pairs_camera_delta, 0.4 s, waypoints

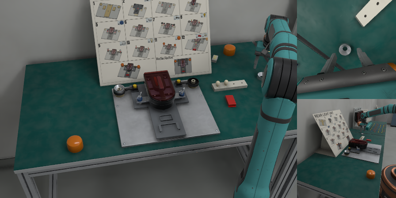R 538 -148 1588, -2 73 68, -94 -25 24, 64. Base. Camera 1035, 1 -73 -68

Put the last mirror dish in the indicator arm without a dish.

position x=+9 y=+3 z=+6 rotation rx=+0.2 ry=+0.9 rz=+0.2 | base forward=+0 left=+0 turn_left=+0.0
